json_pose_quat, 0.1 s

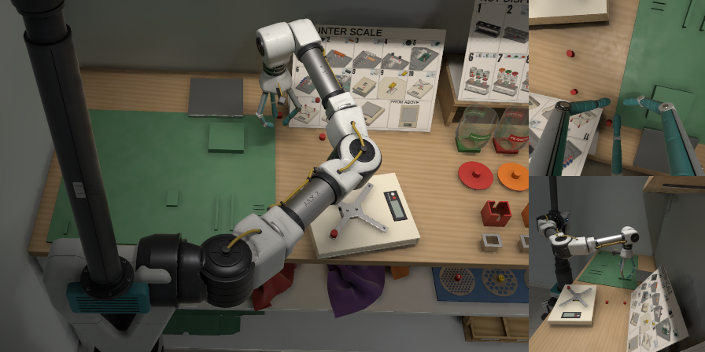R 656 -334 882, 3 -9 -100, 34 94 -7, 29, tips 0 -21 199, 18 11 200, -18 11 199. Base. Camera -463 -222 2161, 59 -5 -81, -2 -100 5
{"arm": {"position": [0.656, -0.334, 0.882], "rotation": [0.022, 0.172, 0.984, -0.040], "gripper": 0.029, "thumb": [0.000, -0.021, 0.199], "index": [0.018, 0.011, 0.200], "middle": [-0.018, 0.011, 0.199]}, "base": [0.000, 0.000, 0.000]}

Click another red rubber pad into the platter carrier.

{"arm": {"position": [0.710, -0.328, 0.882], "rotation": [0.040, 0.349, 0.935, -0.041], "gripper": 0.030, "index": [0.019, 0.011, 0.200]}}
